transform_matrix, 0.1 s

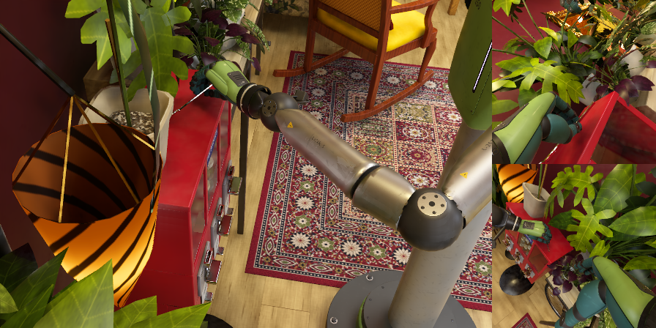R 485 -140 1258, 0 0 -100, 98 21 0, 96, tips 15 -12 123, 21 106 124, 4 106 125, -13 107 122, -28 104 102. L 668 41 1079, 61 -41 -68, -36 63 -69, 0, tips 18 -43 124, 19 -56 126, 4 -52 125, -12 -48 120, -27 -55 109. Camera 589 981 1739, -1 -73 -68, -100 -2 3
right matrix: -0.214 0.977 0.000 0.485 0.977 0.214 0.001 -0.140 0.001 0.000 -1.000 1.258; gripper: 0.096; thumb: 0.015 -0.012 0.123; index: 0.021 0.106 0.124; middle: 0.004 0.106 0.125; ring: -0.013 0.107 0.122; little: -0.028 0.104 0.102
left matrix: -0.708 -0.361 0.607 0.668 -0.667 0.625 -0.406 0.041 -0.234 -0.692 -0.683 1.079; gripper: 0.000; thumb: 0.018 -0.043 0.124; index: 0.019 -0.056 0.126; middle: 0.004 -0.052 0.125; ring: -0.012 -0.048 0.120; little: -0.027 -0.055 0.109

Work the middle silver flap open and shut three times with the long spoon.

right matrix: -0.214 0.977 0.000 0.485 0.977 0.214 0.000 -0.140 0.000 0.000 -1.000 1.258
left matrix: -0.708 -0.361 0.607 0.668 -0.667 0.626 -0.405 0.041 -0.234 -0.692 -0.683 1.076; thumb: 0.018 -0.071 0.108; index: 0.020 -0.035 0.116; middle: 0.005 -0.044 0.120; ring: -0.012 -0.047 0.119
